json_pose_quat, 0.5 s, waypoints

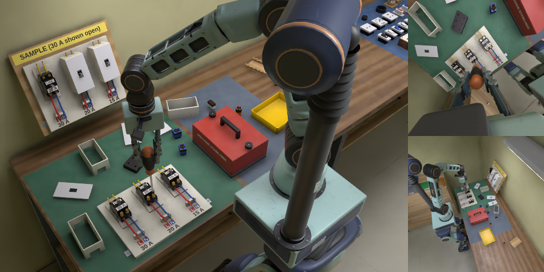R 319 282 1024, 0 0 -100, -42 -91 0, 32. Base. Camera -399 664 1920, 55 -44 -71, -62 -79 1
{"arm": {"position": [0.319, 0.282, 1.024], "rotation": [0.000, 0.977, -0.215, 0.000], "gripper": 0.032}, "base": [0.000, 0.000, 0.000]}

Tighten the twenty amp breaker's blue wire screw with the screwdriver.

{"arm": {"position": [0.319, 0.277, 1.024], "rotation": [0.002, 0.932, 0.362, -0.001], "gripper": 0.000}}
